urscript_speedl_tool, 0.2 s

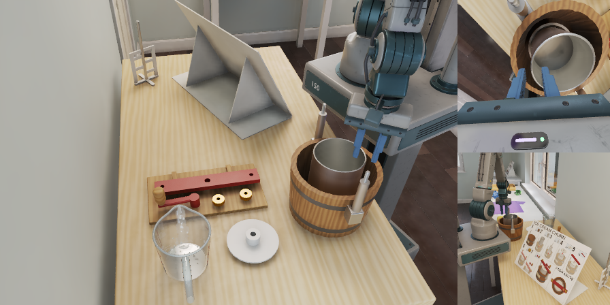R 281 535 605, -1 100 0, -92 0 39, 26. Base. Camera 724, 0 66 75, 100 0 0

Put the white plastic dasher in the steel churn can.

speedl(in_tool([-0.025, 0.113, -0.048, 0.00, 0.01, 0.47]), a=5)
rq_move(194)
set_base([0.000, 0.000, 0.00])
